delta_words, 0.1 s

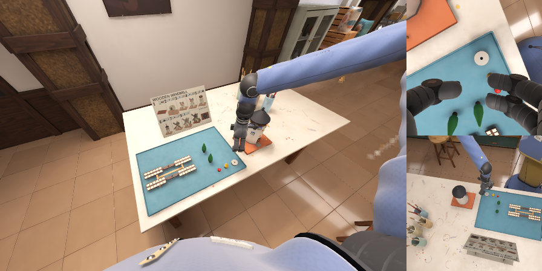R 186 610 489, 0 100 -1, -8 -1 -100, 32, tips 0 -28 159, 15 27 160, -15 26 160. Base. Head -3 47. Camera 777, 0 73 68, 100 0 0

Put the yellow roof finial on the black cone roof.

R left 19 down 41 near 22 ccw 8 close 1t500500500i500500500m500500500 B500500500 E501500
